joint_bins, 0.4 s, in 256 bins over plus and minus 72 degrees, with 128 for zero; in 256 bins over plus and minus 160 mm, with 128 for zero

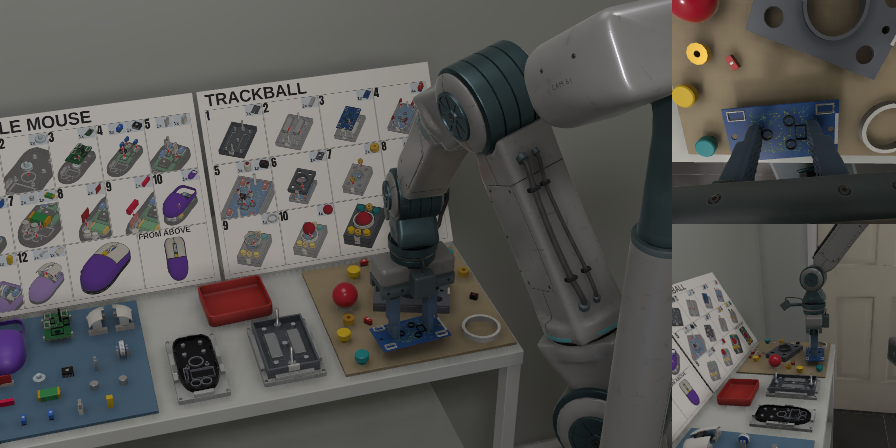R joints -24 24 -33 124 21 38 -9, 461 -29 859, 0 0 -100, -24 -97 0, 42. Torso joints 452. Camera -544 784 1857, 70 -47 -54, -57 -82 -2

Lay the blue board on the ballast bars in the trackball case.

108 133 115 118 135 138 183 75 128
